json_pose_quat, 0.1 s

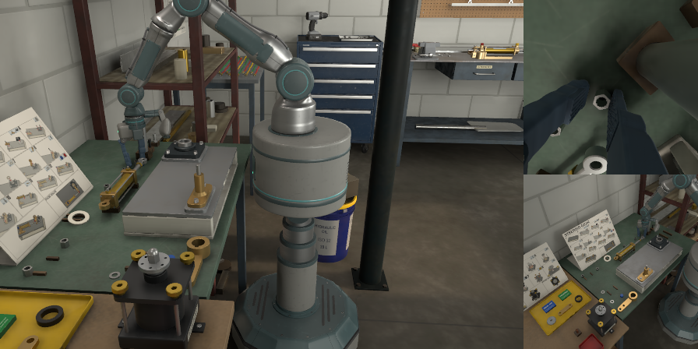R 577 59 832, -1 -1 -100, -87 -49 1, 30. Base. Camera -32 1458 1441, 11 -91 -41, -99 -12 0
{"arm": {"position": [0.577, 0.059, 0.832], "rotation": [0.005, 0.864, -0.504, -0.003], "gripper": 0.030}, "base": [0.000, 0.000, 0.000]}

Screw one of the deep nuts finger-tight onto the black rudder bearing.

{"arm": {"position": [0.576, 0.059, 0.830], "rotation": [0.003, 0.864, -0.504, 0.000], "gripper": 0.000}}
